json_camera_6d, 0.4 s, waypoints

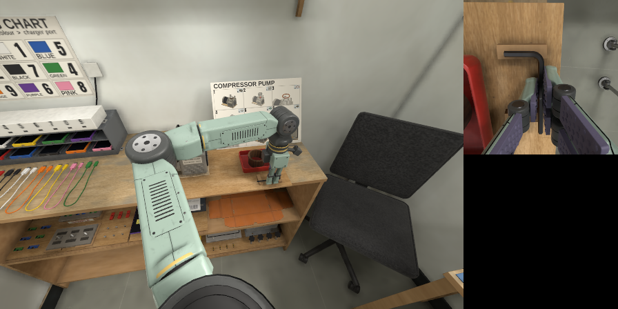R 151 92 670, 1 77 64, 15 63 -76, 5. Base. Head -11 42. Camera 552, 0 -74 -67
{"arm": {"position": [0.151, 0.092, 0.670], "rotation": [0.989, -0.102, 0.109, 0.149, 0.629, -0.763], "gripper": 0.005}, "base": [0.000, 0.000, 0.000], "head": [-0.198, 0.739]}

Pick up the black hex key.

{"arm": {"position": [0.157, 0.101, 0.639], "rotation": [0.989, -0.102, 0.110, 0.136, 0.287, -0.948], "gripper": 0.000}, "base": [0.000, 0.000, 0.000], "head": [-0.197, 0.739]}
